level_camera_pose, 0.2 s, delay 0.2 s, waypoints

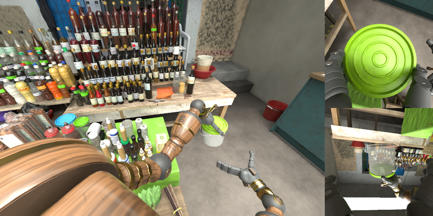R 404 646 394, -26 5 96, -95 18 -26, 126, tips 0 -103 125, 23 101 129, 0 101 129, -23 101 129. L 316 568 558, 57 80 19, 41 -8 -91, 126, tips 0 86 138, 23 -81 143, 0 -82 142, -23 -76 144. Camera 806, 0 61 80, 100 0 0
R601662348474505596405518474126t500500500i500500500m500500500r500500500 L579642390557580519541492409126t500500500i500500500m500500500r500500500

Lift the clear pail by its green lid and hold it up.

R601662349473505596406519473126 L583641386560578517537492407126t500478509i500520507m500515506r500504501
